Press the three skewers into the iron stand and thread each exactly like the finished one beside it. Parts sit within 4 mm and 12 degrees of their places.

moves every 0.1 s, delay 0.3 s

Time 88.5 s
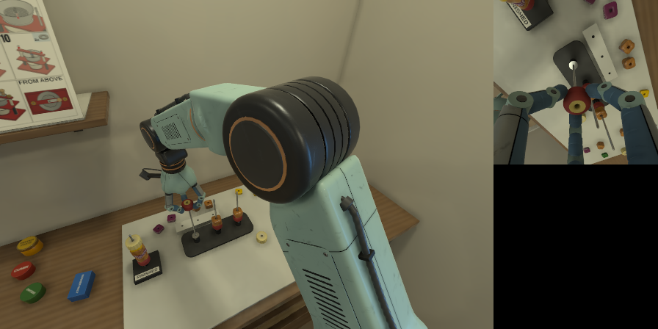C537 R456622358502600504556495583030t500479646i520511646m477512646e510526298

R500527500
R500518500t500507497i491496497m510495497
R500509500
Rt500506497i493496497m508496497
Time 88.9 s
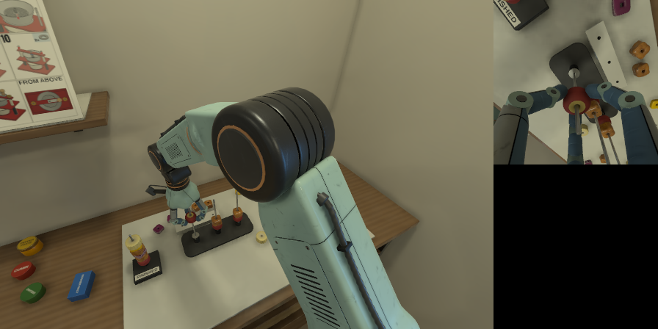C537 R456638358503600504556495583030t500479646i520511646m477512646e506531302

Rt500506498
Rm509496497
Ri503502500
hold
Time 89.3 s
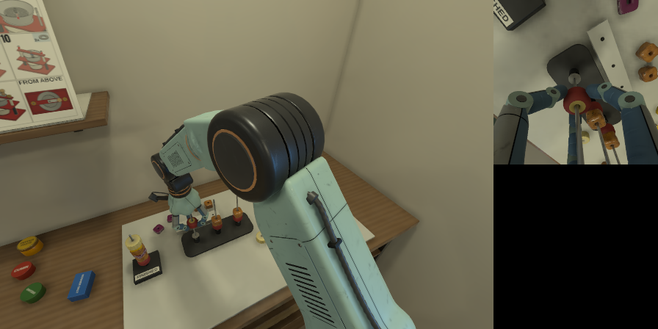C537 R456641358502600504556495583031t500479646i520512646m477513646e506531302

hold
Ri502502499
Ri503502500m507494497
Ri504502500
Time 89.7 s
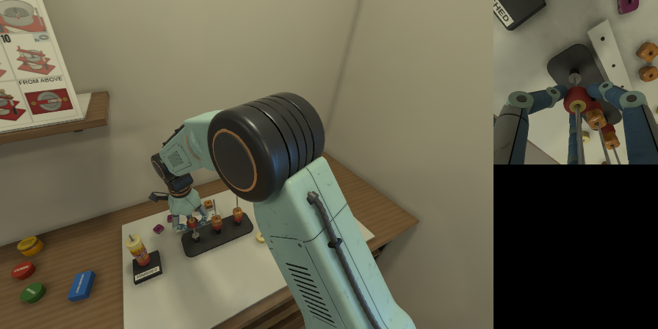C537 R456641358502600504556495583032t500480646i523513647m478513646e506531302

Ri505503501
hold
hold
hold
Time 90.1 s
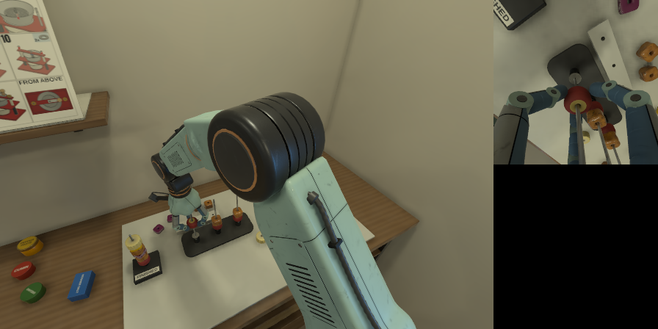C537 R456641358502600504556495583035t500480647i525515646m478513646e506531302

R498505502493500497500
R498509503486500493500
R498511504483500491500
R498510504483500492500
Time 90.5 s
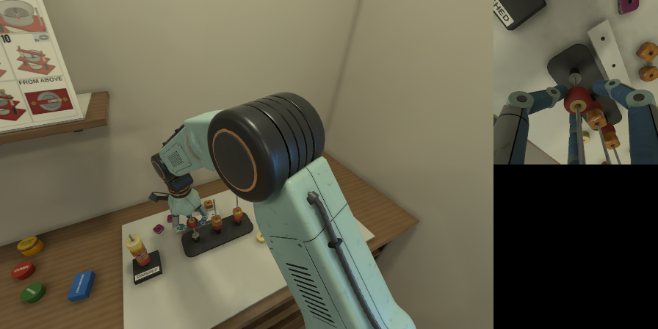C537 R456641358503600503556496583037t500480646i528517647m478513646e505533304

R498509504483500492500
R498509503482500492500
R498509503483499492500
R499511503484499492500
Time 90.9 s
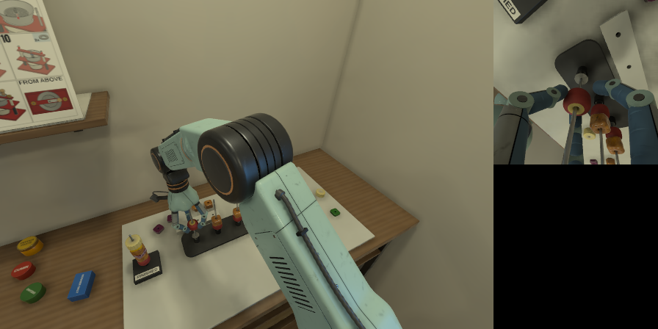C537 R456645358515596478557510582037t500480646i528517647m477513646e497548315

R499517502490500495500
R499522502496500498500
R499517501
R499511501
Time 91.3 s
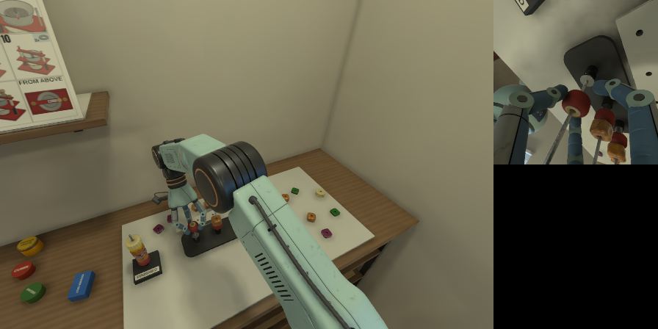C537 R456650358526586456558522578037t500480646i528517647m476512647e492565324

hold
hold
R499501501
hold
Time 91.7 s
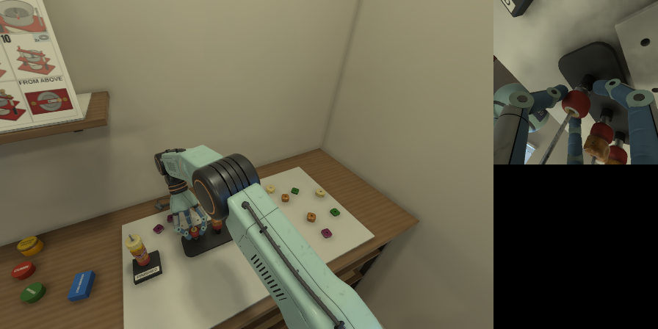C537 R456656358527585455558523578037t500480646i528517647m476512647e491569325

Rt500504499i503502500m507496498
Rt500501499i501501500m502499499
R499501502t500499500m499500500
Rt500497500i502501500m497502500
R500500501t500495500i504502500m496503500
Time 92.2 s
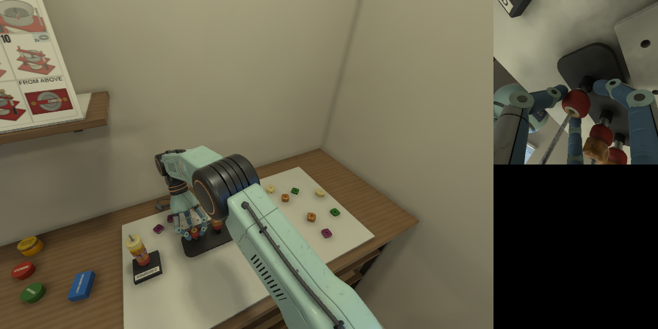C537 R456656358527585455558523578039t500480647i530518647m476513647e491569325

R500499500t500479499i512506499m488509499
R500496500t500481500i508504500m490507500
R500485500t500487500i503501500m494505500
R500475500501500501500i497498500
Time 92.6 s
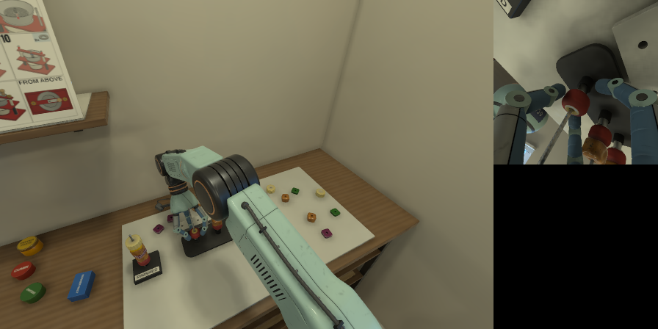C537 R456656358527585455558523578051t500472647i534520647m471516647e491569325

R500472498507500503500i497498500
R501472498513500506500
R501468497516500508500
R502465497517500509500
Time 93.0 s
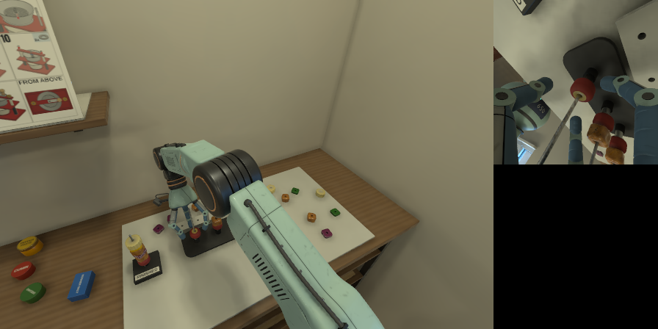C537 R456647358525588459558521579067t500459647i536521647m464521647e493561321

R502463498517500508500
R501462498517500508500
R501462497517500508500
R501464500515501507500
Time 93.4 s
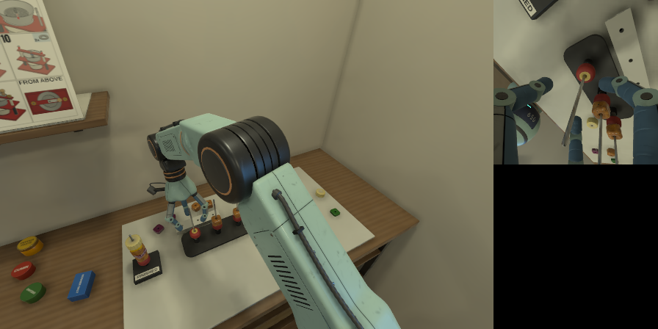C537 R456633358513598483556507583067t500459647i536521647m464521647e502538309

R498473515509506505500
R494486531502510502500
R492504540499512500500
R491518542499513500500
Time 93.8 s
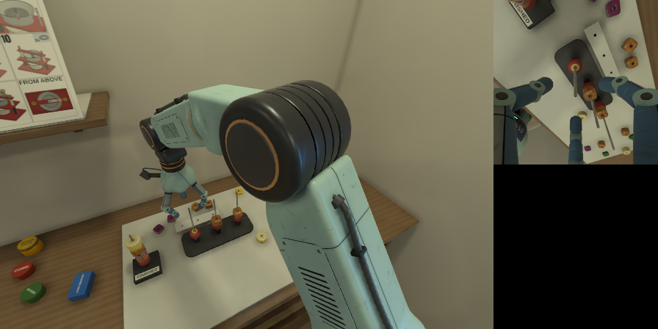C537 R455617361502600504559496581067t500459647i536521647m464521647e510527299

R493528538499513501500
R494532534500512501500
R495536531500512501500
R494538527500512501500
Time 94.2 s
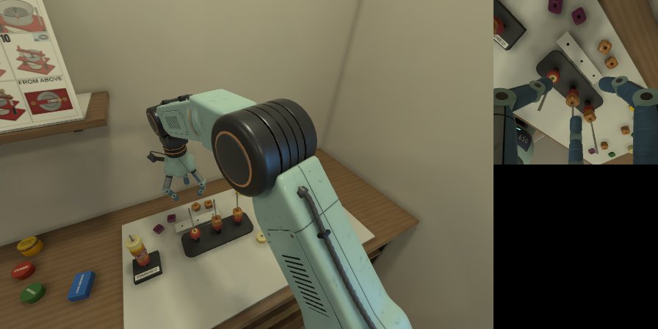C537 R453623377502600501573498568067t500459647i536521647m464521647e504539311

R495541525500513501500
R496539522500512501500
R496535519500510501500
R497528514501508501500
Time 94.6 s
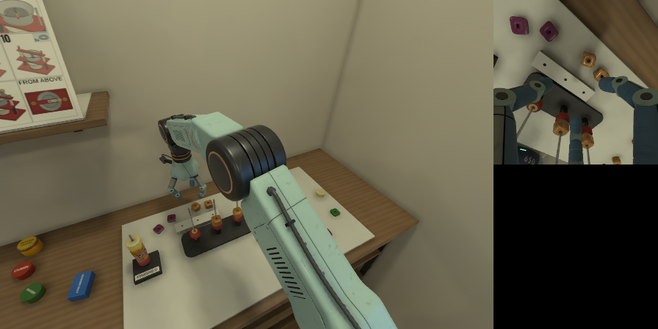C537 R450640390501600500585499553067t500459647i536521647m464521647e499554322

R499516507501505501500
R500505502
hold
hold
